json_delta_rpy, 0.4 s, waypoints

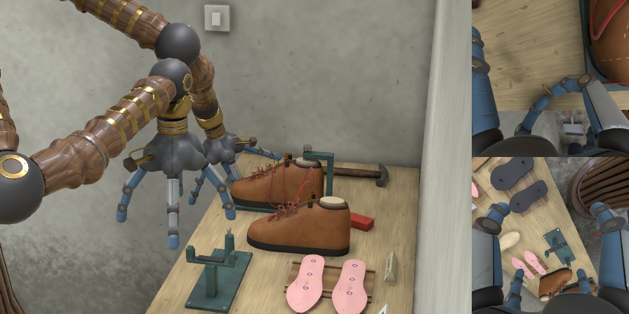R 467 -260 1074, 0 0 -100, 0 100 0, 195, tips 0 -110 179, 109 0 179, 0 109 179, -109 0 179. L 611 459 802, 33 10 -94, 31 -95 0, 11, tips 0 15 163, 146 0 158, 0 -16 162, -146 0 157. Base. Camera 549 -1652 1790, 3 92 -39, 100 -3 -1

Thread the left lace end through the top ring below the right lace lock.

{"right": {"position": {"x": -0.1, "y": -0.4, "z": -0.4}, "rotation": {"roll": -0.1, "pitch": -0.1, "yaw": -0.1}, "thumb": {"thumb_x": 0.0, "thumb_y": 0.1, "thumb_z": 0.0}, "index": {"index_x": -0.1, "index_y": 0.0, "index_z": 0.0}, "middle": {"middle_x": 0.0, "middle_y": -0.1, "middle_z": 0.0}, "ring": {"ring_x": 0.1, "ring_y": 0.0, "ring_z": 0.0}}, "left": {"position": {"x": -1.2, "y": 0.9, "z": -2.2}, "grip": 0.02, "thumb": {"thumb_x": 0.0, "thumb_y": -3.6, "thumb_z": 0.6}, "index": {"index_x": -0.5, "index_y": 0.0, "index_z": 0.2}, "middle": {"middle_x": 0.0, "middle_y": 4.3, "middle_z": 0.7}, "ring": {"ring_x": 0.7, "ring_y": 0.0, "ring_z": -0.2}}, "base": {"forward": 0.1, "left": 0.0, "turn_left": 0.0}}
